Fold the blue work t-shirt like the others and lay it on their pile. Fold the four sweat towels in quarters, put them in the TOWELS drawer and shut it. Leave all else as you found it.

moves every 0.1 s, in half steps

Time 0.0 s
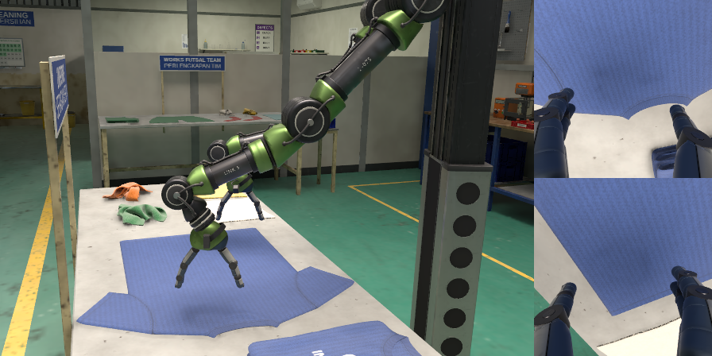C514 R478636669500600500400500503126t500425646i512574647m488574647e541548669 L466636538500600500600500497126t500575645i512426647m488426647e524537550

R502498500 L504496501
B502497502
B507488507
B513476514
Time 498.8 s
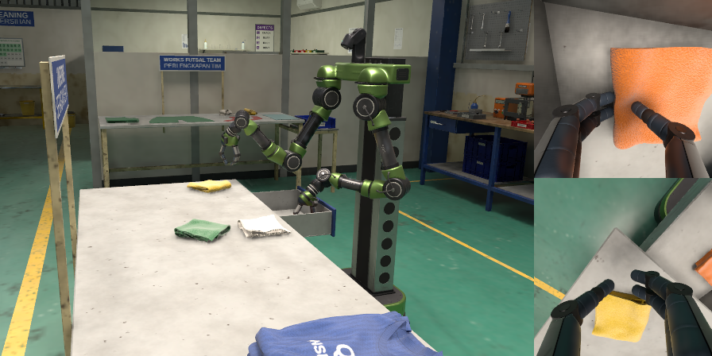C514 R453634886500600499590500456023t500480646i512519647m488519646e532634900 L546694828487599496406486468024t500521646i512480647m488481647e645640793

L500498500t500503501i500502500m500501500
Lt500498499i500502499m500502499
Lt500493498i500504499m500504499
Lt500490496i500506498m500506498
hold
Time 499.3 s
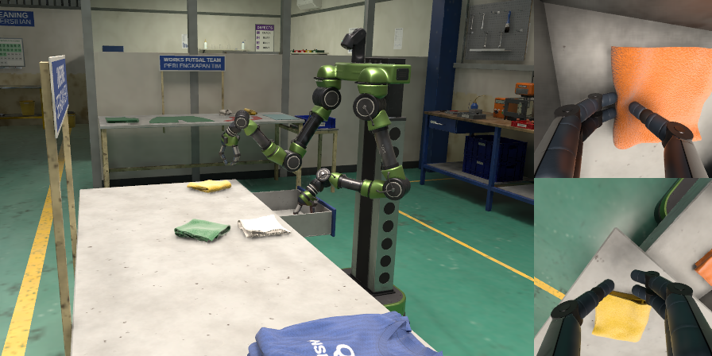C514 R453634886500600499590500456023t500480646i512519647m488519646e532634900 L546694828487599496406486468014t500515644i512485645m488485645e645641793

Lt500495498
Lt500500501i500500501m500501500
L504500501501500496500t500501501i500499501m500499501
L504498501501500494500t500502501i500498501
L505496503504500493500t500501501
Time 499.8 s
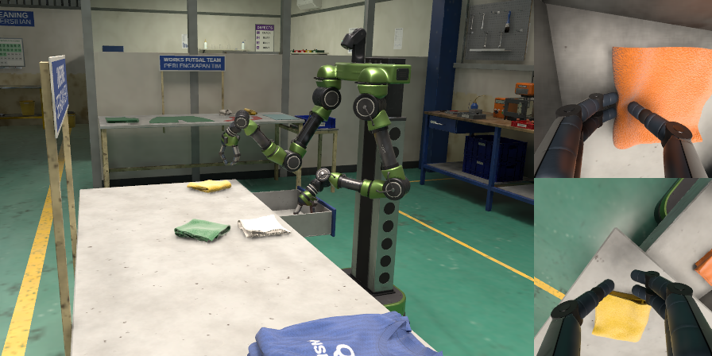C514 R453634886500600499590500456023t500480646i512519647m488519646e532634900 L546694828488599496406488468014t500515644i512484646m488484646e644641794

L505496503504500491500t500501501
L507496504505500489500
L508496502503500486500
L510496502504500484500
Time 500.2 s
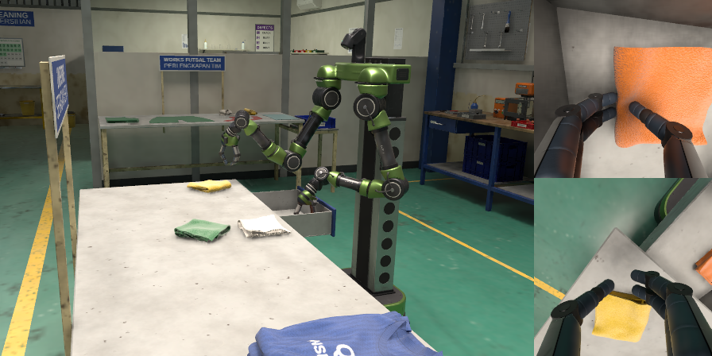C514 R453634886500600499590500456023t500480646i512519647m488519646e532634900 L547693829494600499405494468016t500517645i512484646m488484646e644641796

L510496502506500483500m500499500
L512494503507500481500t500501500
L511492505507500481500
L511492505507500479500
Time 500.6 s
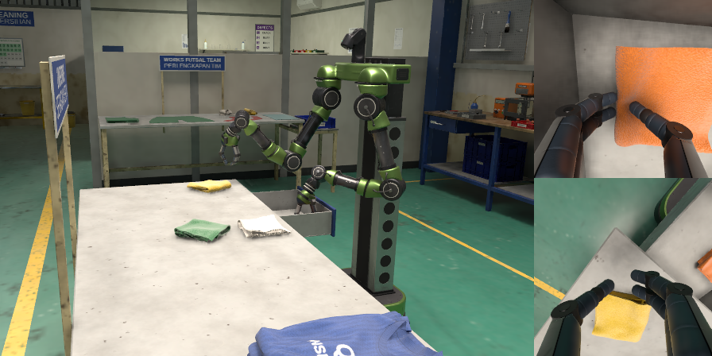C514 R453634886500600499590500456023t500480646i512519647m488519646e532634900 L549692829505600502405505468017t500518645i512484646m488483646e641643799

L513494505507500479500
L513494505507500479500
L513492505507500481500
L514492503507500481500
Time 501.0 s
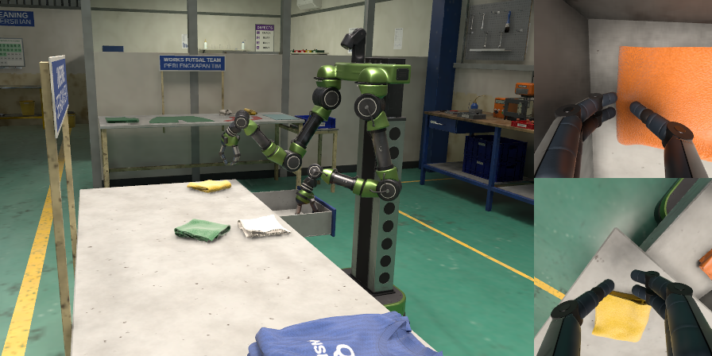C514 R453634886500600499590500456023t500480646i512519647m488519646e532634900 L551691830517598506407518468018t500518645i512484646m488483646e638644802

L512490503507500481500t500501500i500498500m500499500
L510490502507500479500
L507488504506500483500
L503480503502500490500
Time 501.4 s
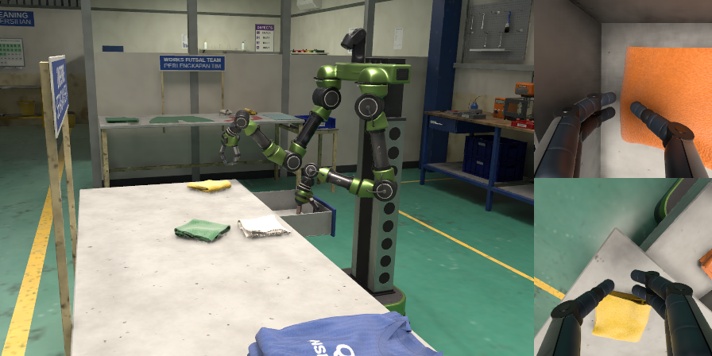C514 R453634886500600499590500456023t500480646i512519647m488519646e532634900 L553690831528595510410530469020t500519645i512482646m488483646e634645805

L502472500500500500500
L500464500499500504500
L500456500497500505500
L500452500496500507500
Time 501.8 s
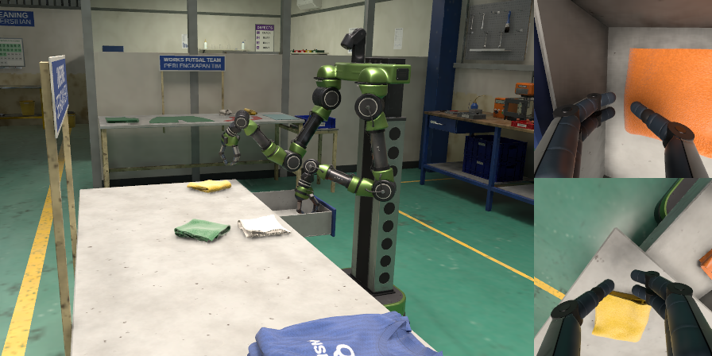C514 R453634886500600499590500456023t500480646i512519647m488519646e532634900 L553684831528596510410529469020t500519645i512482646m488482646e634645805

L498450500496500507500
L499452498498498510500
L497452497496496509500
L493452494495496511500
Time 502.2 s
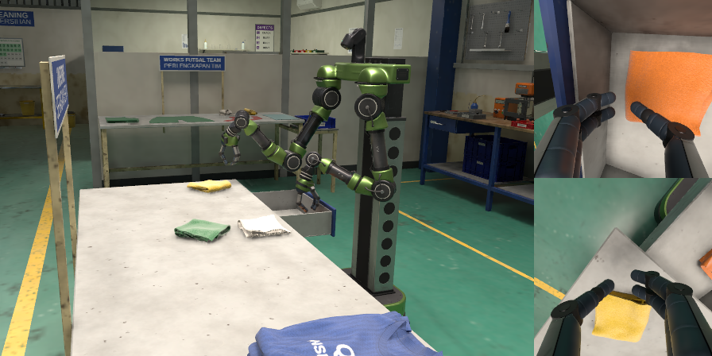C514 R453634886500600499590500456023t500480646i512519647m488519646e532634900 L552676830522597508408524468020t500519645i512482646m488482646e633645804

L490452491495496511500
L486456489495496511500
L486460489495494511500
L486462489495494511500
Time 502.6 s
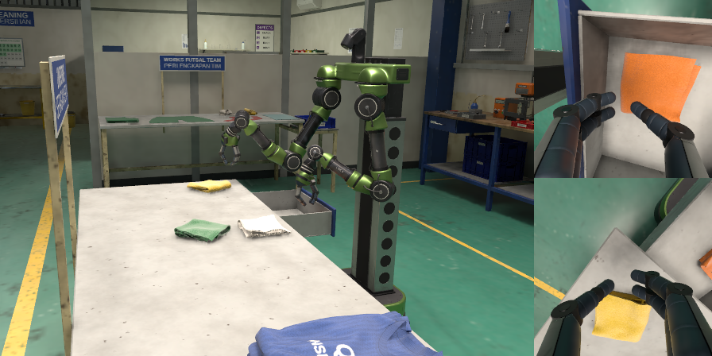C514 R453634886500600499590500456023t500480646i512519647m488519646e532634900 L550668829516599506408517465020t500519645i512482646m488482646e631646805

L486466489496496509500
L488470489496498507500
L488474489496498507500
L490478491
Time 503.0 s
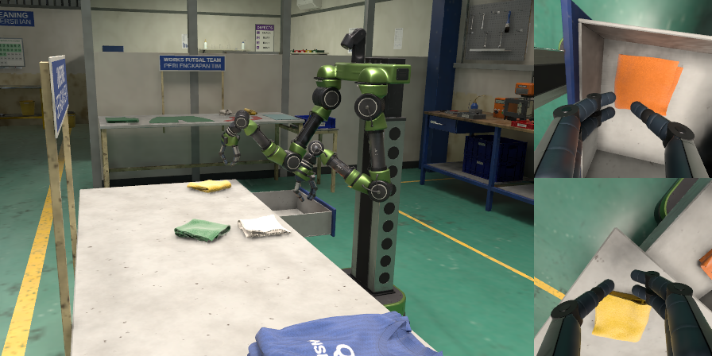C514 R453634886500600499590500456023t500480646i512519647m488519646e532634900 L547663827510599504408511462020t500519645i512482646m488482646e629646806

L493482494497498505500
L497490495
L500494498
hold
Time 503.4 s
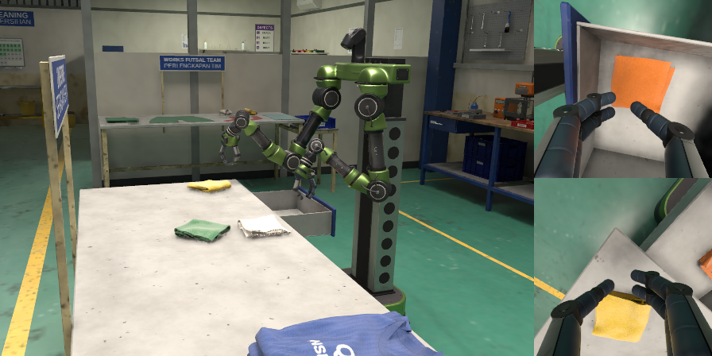C514 R453634886500600499590500456023t500480646i512519647m488519646e532634900 L546661826508600503408509461020t500519645i512482646m488482646e628646806

hold
hold
R498498493500502500500t500494500i500506500m500506501 L497490497500496500500t500507500i500493500m500493500
R494500484501504502500t500486500i500514500m500514501 L494480492500492502500t500515500i500485500m500485500
R488500472501506502500t500484500i500516500m500516500 L489466485499486504500t500517500i500483500m500483500
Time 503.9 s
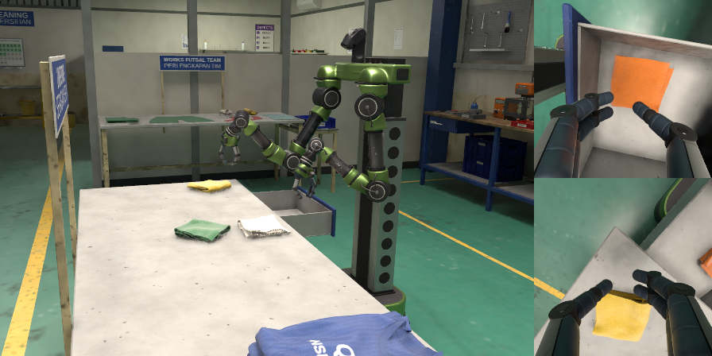C514 R453634885500600500589500455033t500474646i512524647m488524647e531634899 L546659825508600503409508460031t500525645i512476646m488477646e627647807

R484502463503508505500 L485456478499484506500
R480502454503510505500 L480448471497480505500i500494500m500493500
R480504448505512505500 L475442465496476507500
R479506443504512507500m500501500 L472444461496474507500
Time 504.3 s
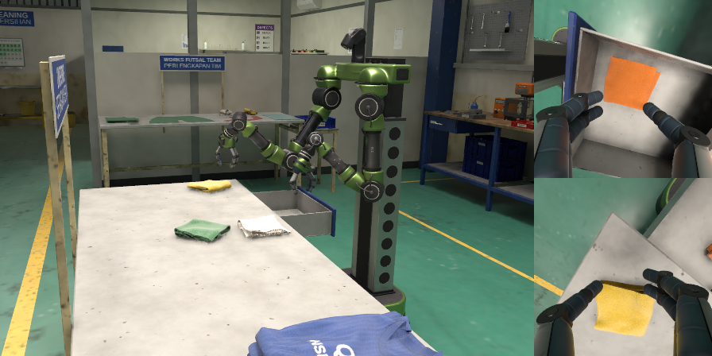C514 R449635878497600502587503450055t500463646i512535647m488535646e529632895 L542651820504600502414505450055t500537645i512465646m488465646e620647809

R479506443504512507500 L473448457496474507500
R481508442503512507500 L472454454497474505500
R481508442503512507500 L470460452497474503500
R483510442503512507500 L469464449498474501500
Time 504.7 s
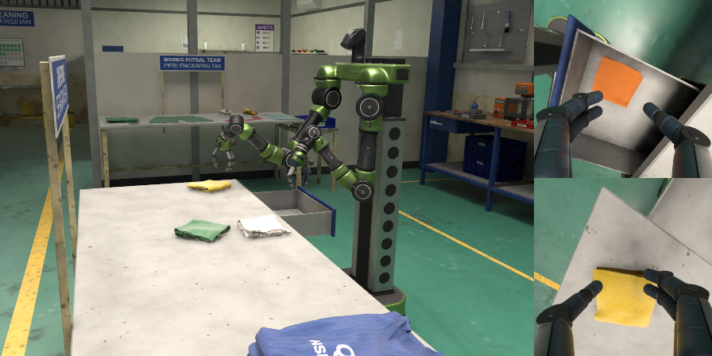C514 R445637868494600504583508444056t500463646i512536647m488536646e528629890 L537643813500600501423501437056t500537645i512465646m488464646e610648812

R485512441504512507500 L468468445498476501500
R485512441505512505500 L466470443498476500500
R487516441505512505500 L467472439498476500500
R489516442503510505500 L466476436498476500500
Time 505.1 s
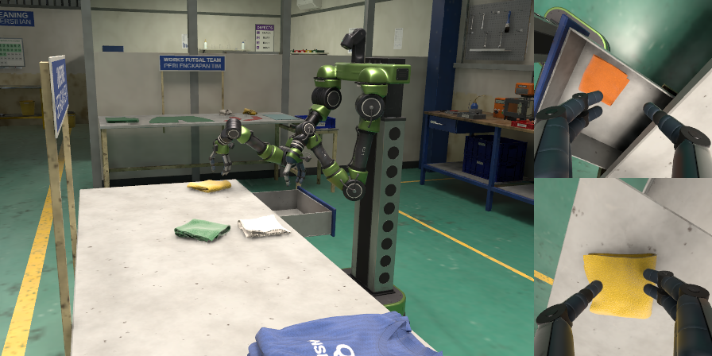C514 R442639858491599508578512439056t500463646i512536647m488536646e526625883 L531638803500600501433501426056t500537645i512465646m488464646e599647812

R491520442503510505500 L466480434498476500500
R492518447503510505500 L469484439500478500500
R495518453503508505500 L472488444500480502500
R496512464501506504500 L478492454500484502500
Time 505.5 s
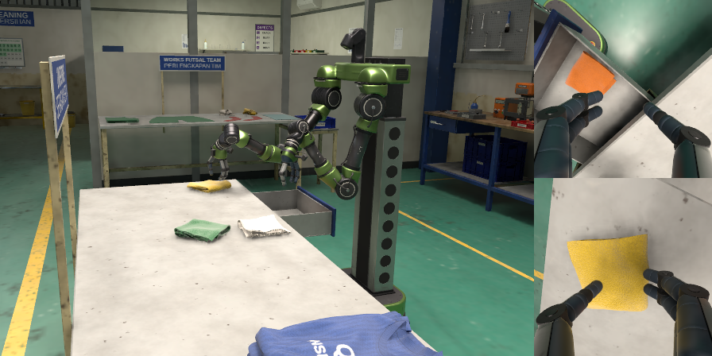C514 R440643848489599511574515434056t500463646i512536647m488536646e525622878 L525635792500600501443501418056t500537645i512465646m488464646e590645810

R498510473501506504500 L482496463498488501500
R500504484 L491498479498492500500
L496498491
R500500500500500500500
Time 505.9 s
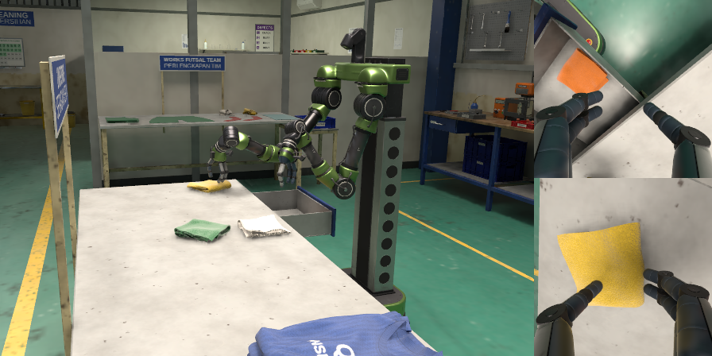C514 R440644845488599512572517433056t500463646i512536647m488536646e525620876 L522635787500600500448500414056t500537645i512465646m488464646e587644809

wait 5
R501498502
hold
hold
R504504499
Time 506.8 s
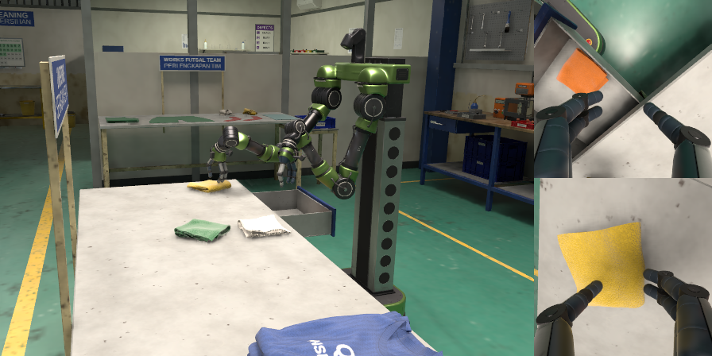C514 R440644845488599512572517433056t500463646i512536647m488536646e525620876 L522634787500600500448500414056t500537645i512465646m488464646e587644809

R505510497
R508520494
R506526491
R506530491
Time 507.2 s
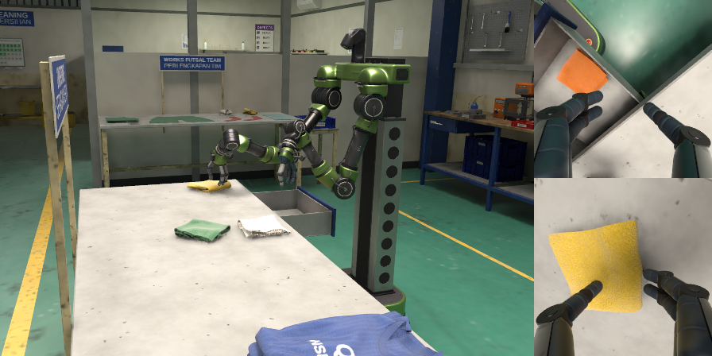C514 R440648843488599512572517433056t500463646i512536647m488536646e525621876 L522634787500600500448500414056t500537645i512465646m488464646e587644809

R505528495
R505528497
R504526499
R502526500
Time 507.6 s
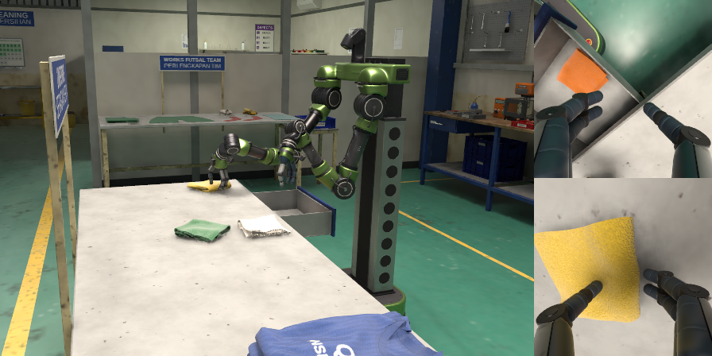C514 R441653843488599512572517433056t500463646i512536647m488536646e527622876 L522634787500600500448500414056t500537645i512465646m488464646e587644809

R502524500
R501520502
R501514502
hold
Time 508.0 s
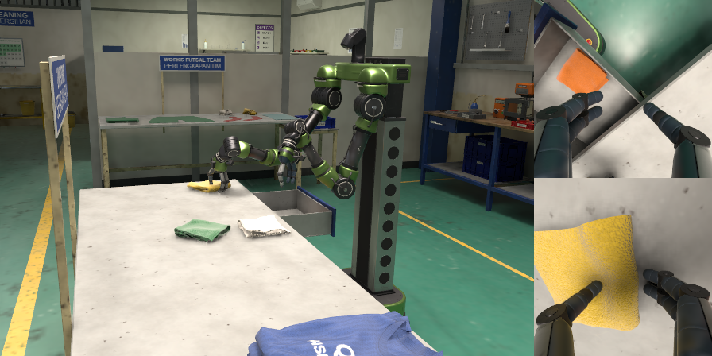C514 R441656843488599511572517433056t500463646i512535646m488535646e527622876 L522634787500600500448500414056t500537645i512465646m488464646e587644809

R501508502
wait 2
R499508504t500505500i500496501m500496501
R497508505
R496508507i500495500m500495500
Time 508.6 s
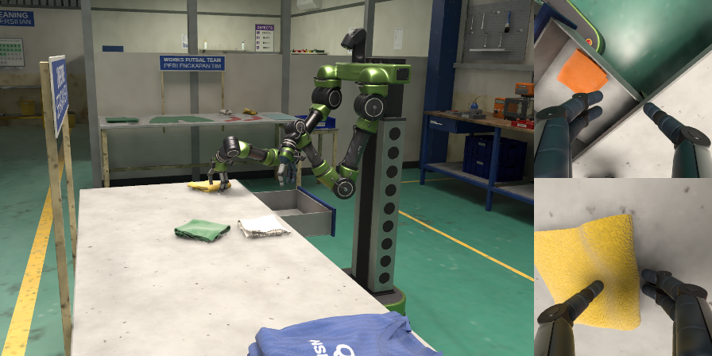C514 R441656843488599511572517433051t500465646i512533647m488533647e527622876 L522634787500600500448500414056t500537645i512465646m488464646e587644809

R496508509t500505500i500495500m500495500
R496506509t500505500i500495500m500495500
R496506509t500505500i500495500m500495500
R496506509t500505500i500495500m500495500
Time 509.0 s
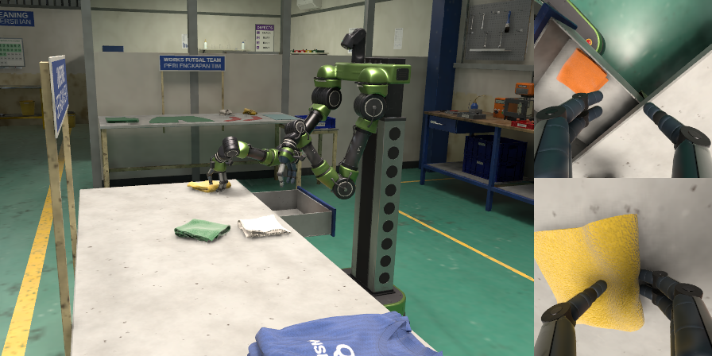C514 R440656844488599511572517433041t500470646i512528646m488528646e527622877 L522634787500600500448500414056t500537645i512465646m488464646e587644809

R496506509t500505500i500495500m500495500
R496504509t500505500i500495500m500495500
R496504509t500505500i500495500m500495500
R496504509t500505500i500495500m500495500
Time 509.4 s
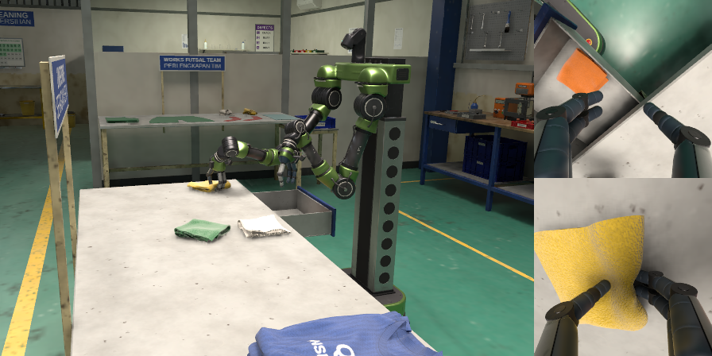C514 R439656845487598512572517433031t500475645i512523646m488523646e526622877 L522634787500600500448500414056t500537645i512465646m488464646e587644809

R496506507t500505500i500495500m500495500
R496506507t500505500i500495500m500495500
R496506507t500505500i500495500m500495500
Ri500495500m500495500
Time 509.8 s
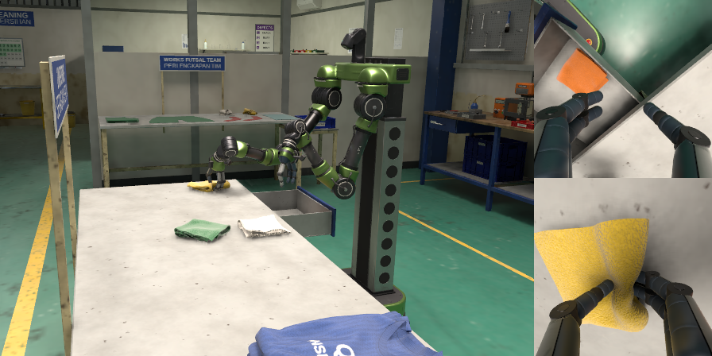C514 R438656846487598512572517433023t500479645i512519647m488518647e526622877 L522634787500600500448500414056t500537645i512465646m488464646e587644809

Rt500505500i500494500m500495500
Rt500499500m500494499
Ri500494499m500494499
Ri500493499m500493499
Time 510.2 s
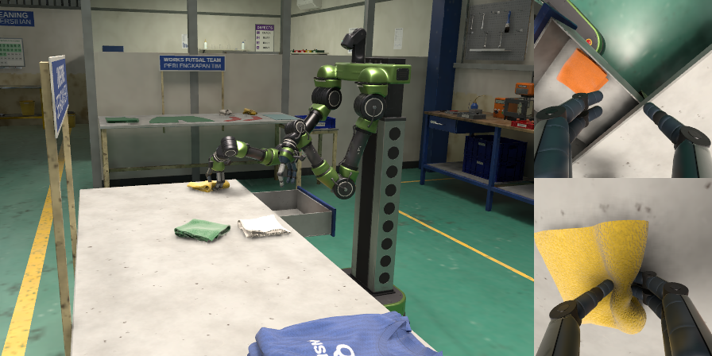C514 R438656846487598512572517433020t500478645i512515647m488515647e525622877 L522634787500600500448500414056t500537645i512465646m488464646e587644809

Ri500493499
Rt500499500m500494499
Ri500494499m500494499
Ri500494499m500494499
Rt500500501i500494499m500494499
Ri500494499m500494499
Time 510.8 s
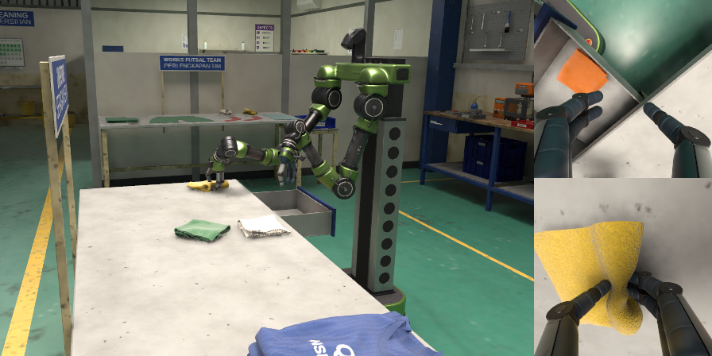C514 R438656846487598512572517433019t500475646i512510647m488510647e525622877 L522634787500600500448500414056t500537645i512465646m488464646e587644809

Ri500494499m500493499
Rt500501499i500494499
Ri500493499m500493499
Ri500493499m500492499
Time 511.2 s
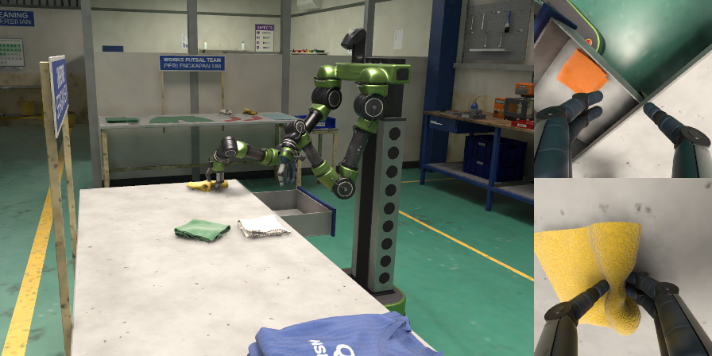C514 R438656846487598512572517433018t500472646i512507648m488507648e525622877 L522634787500600500448500414056t500537645i512465646m488464646e587644809

Rt500501500i500493499
Rt500508498i500493497m500493496
Rt500519494i500486493m500486492
Rt500529489i500480488m500480488
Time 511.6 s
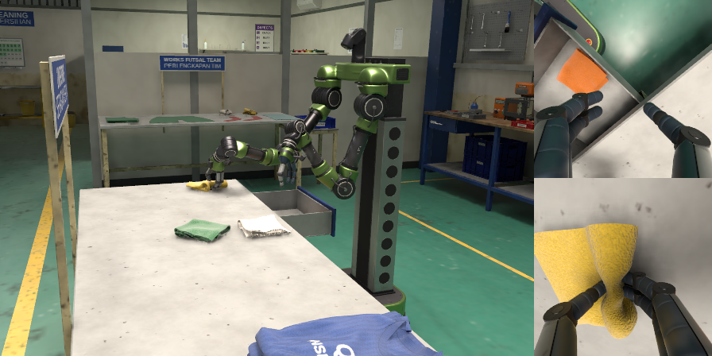C514 R437656846487598512572517433013t500473645i512503646m488503646e525622878 L522634787500600500448500414056t500537645i512465646m488464646e587644809

Rt500529489i500481489m500480489
R501504502
Rt500525490
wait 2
R504498501
R504492501
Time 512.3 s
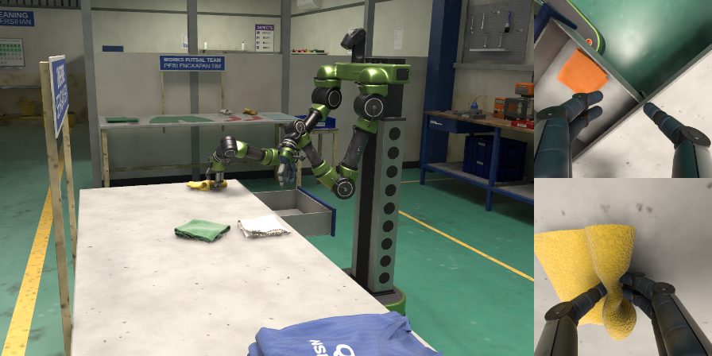C514 R437656846487599512572517433009t500476644i512501645m488502645e525622878 L522634787500600500448500414056t500537645i512465646m488464646e587644809

R502486500
R501480502
R501472502
R502464500
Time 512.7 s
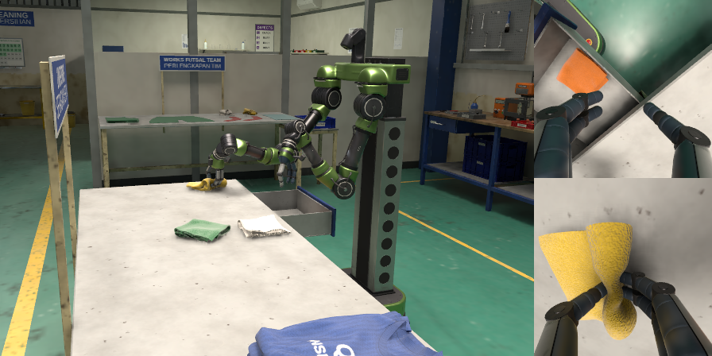C514 R437652846488599512572517433009t500476644i512501645m488502645e525621877 L522634787500600500448500414056t500537645i512465646m488464646e587644809

R502458500
R502454500
R502452500
R501450502500498500500
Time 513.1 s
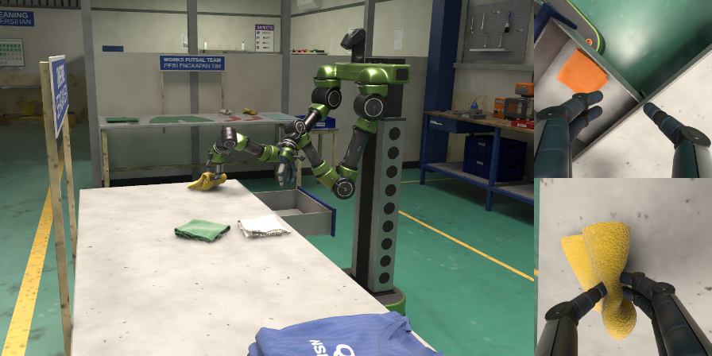C514 R437645846488599511572517433009t500476644i512501645m488502645e524620876 L522634787500600500448500414056t500537645i512465646m488464646e587644809

R503448505500494500500
R502446507499490498500
R504444507499486498500
R506442510499486498500
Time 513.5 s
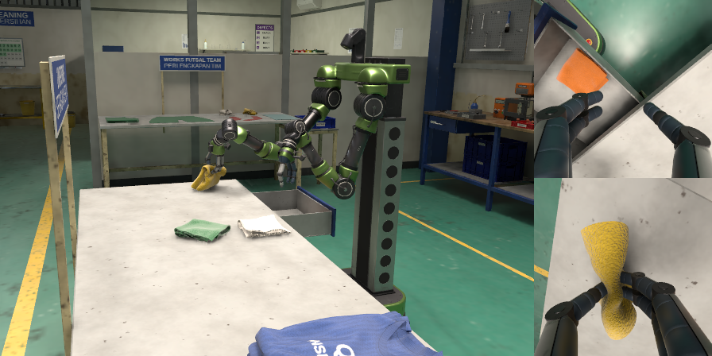C514 R438636847488599510576515437009t500476644i512502645m488502645e522618876 L522634787500600500448500414056t500537645i512465646m488464646e587644809

R508446510498486500500
R509450513498486500500
R514460511499484498500
R518470510500480498500
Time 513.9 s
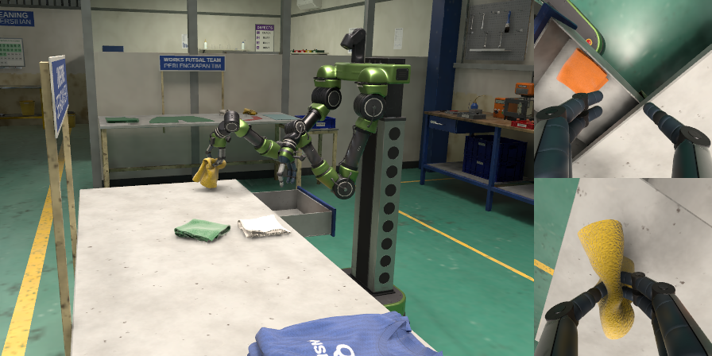C514 R439628848488599508581514444008t500476644i512502645m488502645e522618877 L522634787500600500448500414056t500537645i512465646m488464646e587644809

R525478508500476498500
R535482506500472498500
R547484509499472498500
R557486510499470498500
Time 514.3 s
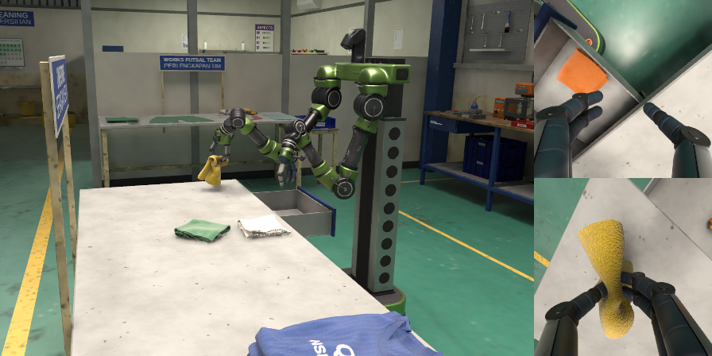C514 R446625850488599506589513457008t500476644i512502645m488502645e524622879 L522634787500600500448500414056t500537645i512465646m488464646e587644809

R565486511499470498500
R569488512500470498500
R573490513499470498500
R573494513499470496500
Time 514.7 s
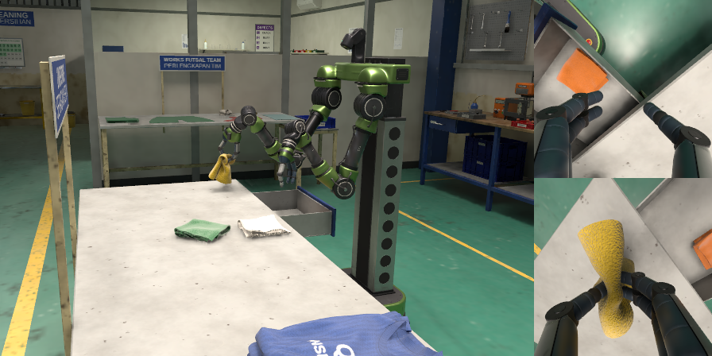C514 R457623851488599503596512473008t500477644i512502645m488502645e531628882 L522634787500600500448500414056t500537645i512465646m488464646e587644809

R571494513499470496500
R567496512500472498500
R565498513500472498500
R564502515500474500500
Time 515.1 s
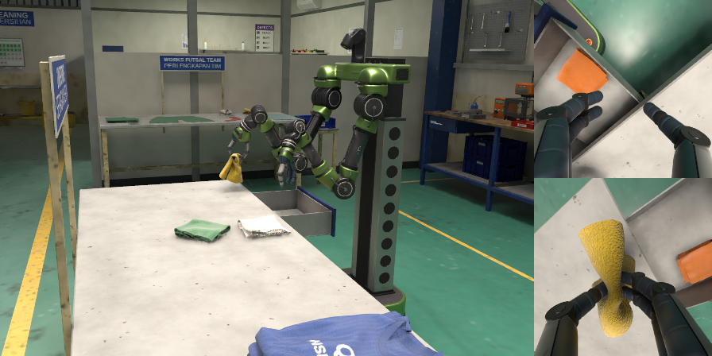C514 R469623853489599501599511490008t500477644i512502645m488502645e537633885 L522634787500600500448500414056t500537645i512465646m488464646e587644809

R566504516500474500500
R566506516500476500500
R566508516500476498500
R564508515499476498500
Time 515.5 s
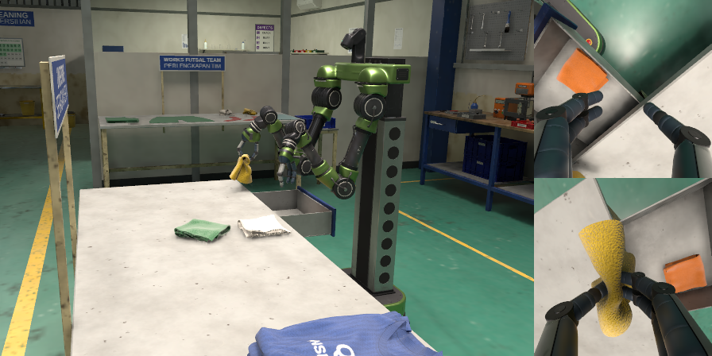C514 R480624856489599500599511504008t500477644i512502645m488502645e544638889 L522634787500600500448500414056t500537645i512465646m488464646e587644809

R560510514499476498500
R556512513498476500500
R549514512500476500500
R543514510500476500500
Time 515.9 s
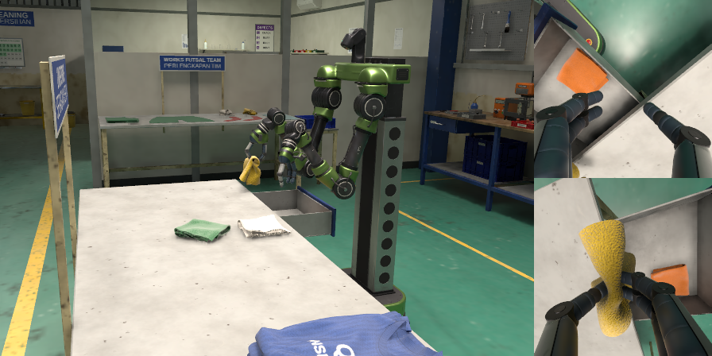C514 R489626858490599497598511518008t500477644i512502645m488502645e551641894 L522634787500600500448500414056t500537645i512465646m488464646e587644809

R537518511500482500500
R533524510500486502500
R531532509500490502500
R529538509500490502500
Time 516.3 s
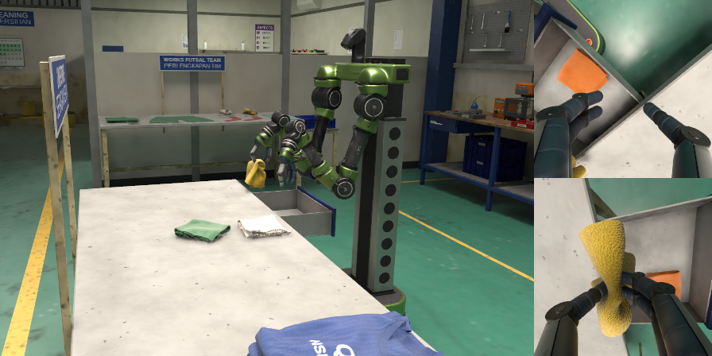C514 R494631859489599496596512526008t500477644i512502645m488502645e558644900 L522634787500600500448500414056t500537645i512465646m488464646e587644809

R525542506500490502500
R519542505499490504500
R516538504
R511534505500494502500
